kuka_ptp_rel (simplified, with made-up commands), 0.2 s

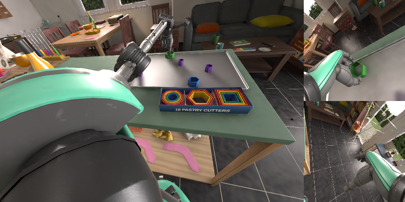R joints 132 56 -69 96 -91 108 -141, 462 -259 366, -1 0 -100, 100 0 -1, 96, tips 15 -12 123, 21 106 124, 4 106 125, -13 107 122, -28 104 102. L joints 84 51 -38 34 35 -70 28, 609 673 41, 0 -1 -100, -60 -80 1, 34, tips 15 -12 124, 15 -81 125, 6 -43 74, -10 -40 66, -22 -39 60. Torso joints 208. Base. Head 57 40. Camera 118 71 354, 30 64 -70, 83 -54 -14

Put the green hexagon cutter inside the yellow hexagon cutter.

R: PTP_REL {A1 -0.01, A2 -0.06, A3 -0.02, A4 -0.05, A5 -0.02, A6 -0.01, A7 0.00}
L: PTP_REL {A1 0.16, A2 -0.16, A3 -0.05, A4 -0.39, A5 -0.06, A6 0.17, A7 -0.12}
L: GRIP(19.0)
L: SET_thumb({thumb_x -0.1, thumb_y -4.3, thumb_z 0.0})
L: SET_index({index_x -0.2, index_y 5.5, index_z 0.0})
L: SET_middle({middle_x 0.0, middle_y 0.0, middle_z -2.1})
L: SET_ring({ring_x 0.0, ring_y -1.0, ring_z -1.6})
L: SET_little({little_x 0.8, little_y 0.1, little_z -2.0})
